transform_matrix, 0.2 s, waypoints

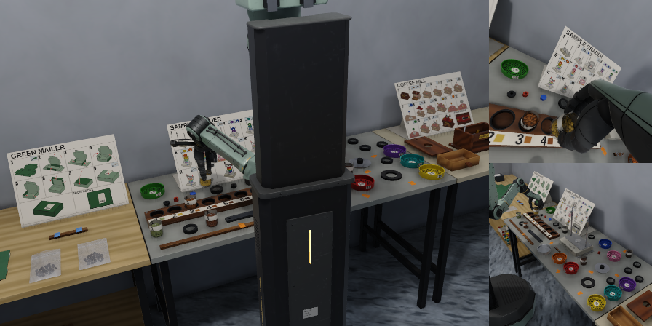R 452 178 175, 0 -1 -100, 96 -30 1, 40, tips 20 22 149, 31 80 150, 8 82 150, -14 51 68. Base. Camera -1153 386 957, 88 -20 -42, -25 -97 -6
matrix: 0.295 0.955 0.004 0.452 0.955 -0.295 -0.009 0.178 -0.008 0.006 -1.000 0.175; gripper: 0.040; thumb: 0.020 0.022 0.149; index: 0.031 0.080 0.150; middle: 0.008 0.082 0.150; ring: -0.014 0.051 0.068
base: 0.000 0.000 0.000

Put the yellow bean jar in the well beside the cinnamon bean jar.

matrix: 0.262 0.965 -0.013 0.447 0.965 -0.262 0.001 0.231 -0.003 -0.012 -1.000 0.160; gripper: 0.025; thumb: 0.021 0.040 0.146; index: 0.030 0.071 0.148; middle: 0.008 0.074 0.148
